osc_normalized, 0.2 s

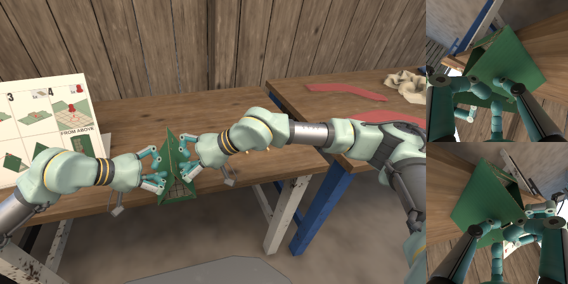R 514 -26 96, 32 69 -64, -22 72 66, 9, tips 0 0 146, 16 10 108, -16 10 108. L 513 31 74, 33 -72 -60, 24 68 -69, 9, tips 0 0 147, 16 -9 109, -16 -10 109. Base. Camera 109 -19 513, 75 -17 -64, -22 -97 0

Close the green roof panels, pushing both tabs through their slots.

[0.001, 0.021, -0.012, 0.000, 0.000, 0.000, 0.86, 0.000, 0.000, 0.000, 0.000, 0.000, 0.000, 0.000, 0.000, 0.000, 0.001, 0.008, 0.006, 0.000, 0.000, 0.000, 0.87, 0.000, 0.000, 0.000, 0.000, 0.000, 0.000, 0.000, 0.000, 0.000, 0.000, 0.000, 0.000]
